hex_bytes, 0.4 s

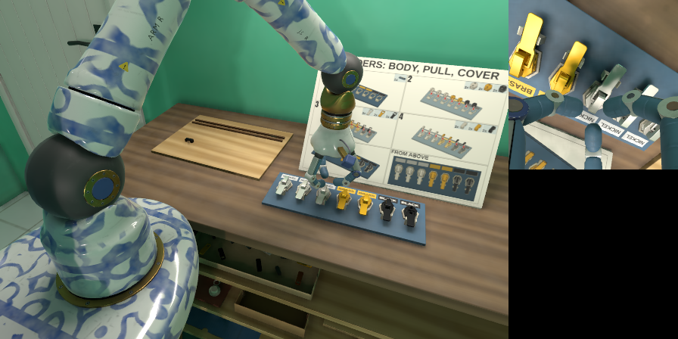R 158 449 594, 0 100 0, -92 0 38, 24, tips 0 -20 133, 17 10 133, -17 10 133. Base. Camera 496, -1 57 82, 100 2 0

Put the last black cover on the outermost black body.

74FAF97F77F27ECB14D5B800800800800800800800800800800800800
